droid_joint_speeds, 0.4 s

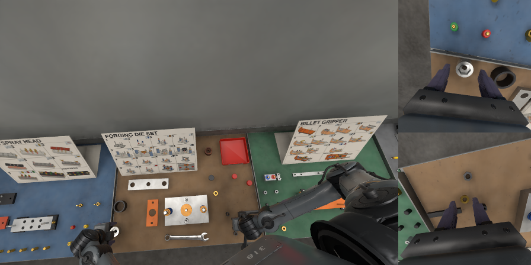R joints 1 42 -92 102 1 -60 115, 36 -153 42, 0 0 -100, 42 91 0, 38. L joints -12 -6 31 87 -3 -74 -144, 284 402 53, 0 0 -100, 91 -42 0, 67. Torso joints 769. Base. Head -29 69. Camera 209 -27 996, 32 -17 -93, -48 -88 0

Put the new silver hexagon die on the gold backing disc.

[0.00, 0.00, 0.00, 0.00, 0.00, 0.00, 0.00, 0.60, 0.06, 0.06, -0.02, -0.27, -0.01, 0.19, 0.03, 0.39, 0.000, 0.000, 0.000, 0.000, 0.00, 0.00]
